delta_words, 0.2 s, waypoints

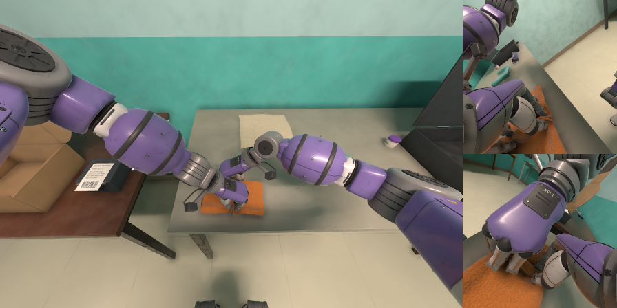R -1 500 290, -1 100 0, -100 -1 0, 5, tips 17 30 125, 22 50 126, 8 50 126, -12 47 122. L 11 500 206, 1 100 1, -100 1 0, 3, tips 15 -31 125, 22 -50 125, 6 -49 125, -13 -48 122. Base. Head 0 49. Camera 520, 0 75 66, 100 0 0

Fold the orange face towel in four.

R right 1 down 2 tipaway 0 close 5t502534487i496481491m497490495r500500500 L down 1 near 2 tipaway 0 close 3t504466486i497519491m499510495r501501499 B500500500
